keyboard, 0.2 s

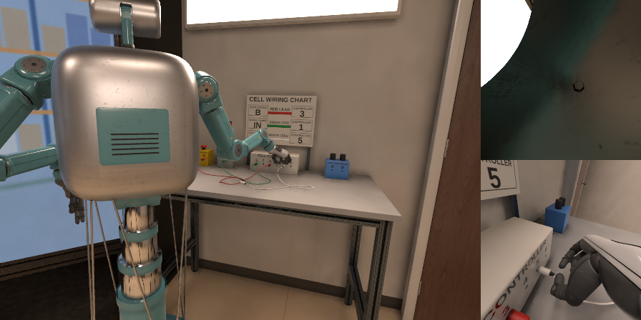R 243 312 1419, 17 86 48, 94 0 -33, 5, tips 15 32 106, 18 59 108, 7 46 62. L -556 384 843, 32 77 -55, 25 -63 -74, 96, tips 15 12 123, 21 -106 124, 4 -106 125. Base. Camera 1228, 1 20 98, 100 -3 0

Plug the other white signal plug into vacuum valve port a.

R> a23 r11 s33 i1 q8 z7 thumb 1 -3 1 index -1 6 1 middle 0 -2 7
